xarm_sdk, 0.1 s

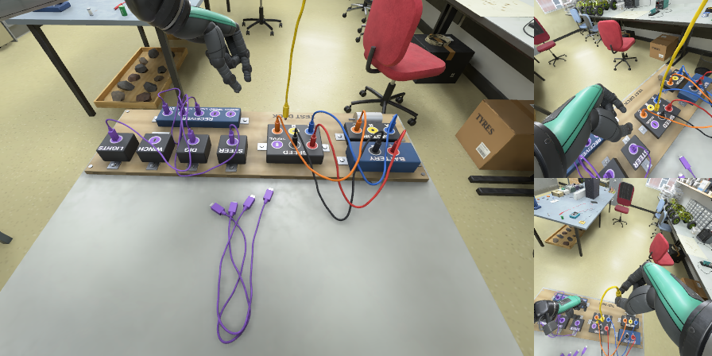R 569 -86 521, 9 37 -92, 98 -20 1, 0, tips 15 36 125, 16 57 126, 7 45 64, -10 43 57, -22 42 51. L 588 48 170, -17 -38 -91, -90 43 -1, 12, tips 15 -27 124, 15 -66 126, 7 -44 74, -10 -40 66, -21 -39 59. Base. Head 0 40. Camera 163 0 397, 64 0 -77, 0 -100 0
right.set_servo_cartesian([568.6, -85.6, 520.8, 179.4, -22.4, 78.5])
right.set_gripper_position(4)
right.move_thumb(14.8, 35.9, 124.7)
right.move_index(15.7, 57.3, 126.3)
right.move_middle(6.8, 45.2, 63.6)
right.move_ring(-10.1, 43.1, 56.7)
right.move_little(-21.6, 41.6, 51.4)
left.set_servo_cartesian([587.8, 48.1, 169.6, -179.6, -24.3, -115.5])
left.set_gripper_position(110)
left.move_thumb(15.1, -27.1, 124.4)
left.move_index(15.5, -65.6, 125.6)
left.move_middle(6.7, -43.5, 73.7)
left.move_ring(-9.6, -40.4, 66.3)
left.move_little(-21.2, -38.8, 59.2)
base.move(0.0, 0.0, 0.0)
head.move(0.0, 39.9)

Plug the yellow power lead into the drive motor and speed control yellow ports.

right.set_servo_cartesian([568.6, -85.6, 520.9, 179.5, -22.4, 78.5])
right.set_gripper_position(0)
right.move_thumb(14.8, 45.9, 121.7)
right.move_index(17.0, 47.0, 123.0)
right.move_middle(6.6, 44.6, 63.2)
right.move_ring(-10.5, 42.9, 55.8)
right.move_little(-21.4, 41.5, 51.2)
left.set_servo_cartesian([584.1, 36.1, 162.2, -179.6, -24.3, -115.5])
left.set_gripper_position(113)
left.move_thumb(15.0, -27.0, 124.4)
left.move_index(15.3, -65.7, 125.2)
left.move_middle(6.6, -43.5, 73.8)
left.move_ring(-9.7, -40.4, 65.7)
left.move_little(-21.0, -38.9, 59.2)
head.move(0.2, 39.8)
